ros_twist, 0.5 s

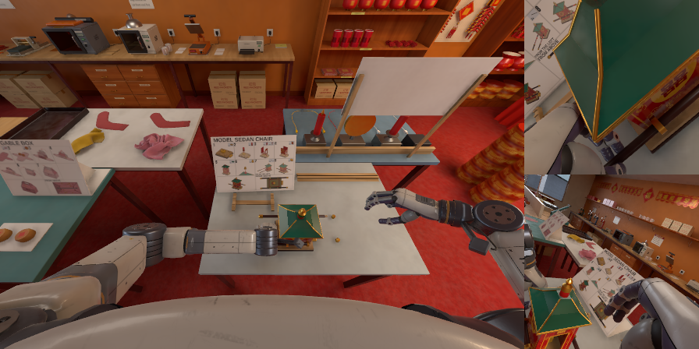R 370 -351 1118, 10 47 -88, 64 65 42, 44, tips 14 18 124, 24 76 125, 6 76 125, -10 40 66, -22 39 59. L 353 -32 881, -21 1 -98, -97 9 21, 8, tips 15 -34 124, 24 -58 125, 6 -56 125, -10 -43 56, -22 -42 51. Base. Head 0 51. Camera 126 0 1612, 63 0 -78, 0 -100 0

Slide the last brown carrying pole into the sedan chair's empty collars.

right_twist: {linear: {x: 0.000, y: 0.000, z: 0.000}, angular: {x: 0.00, y: 0.00, z: 0.00}}
right_gripper: {position: 0.044}
right_thumb: {thumb_x: 0.000, thumb_y: 0.000, thumb_z: 0.000}
right_index: {index_x: 0.000, index_y: 0.000, index_z: 0.000}
right_middle: {middle_x: 0.000, middle_y: 0.000, middle_z: 0.000}
right_ring: {ring_x: 0.000, ring_y: 0.000, ring_z: 0.000}
right_little: {little_x: 0.000, little_y: 0.000, little_z: 0.000}
left_twist: {linear: {x: 0.000, y: -0.010, z: 0.000}, angular: {x: 0.00, y: 0.00, z: 0.00}}
left_gripper: {position: 0.000}
left_thumb: {thumb_x: 0.000, thumb_y: 0.003, thumb_z: 0.001}
left_index: {index_x: 0.000, index_y: 0.000, index_z: 0.000}
left_middle: {middle_x: -0.001, middle_y: -0.002, middle_z: 0.001}
left_ring: {ring_x: 0.000, ring_y: 0.000, ring_z: 0.000}
left_little: {little_x: 0.000, little_y: 0.000, little_z: 0.000}
cmd_vel: {linear: {x: 0.000, y: 0.000}, angular: {z: 0.000}}
head: {pan: 0.00, tilt: 0.00}
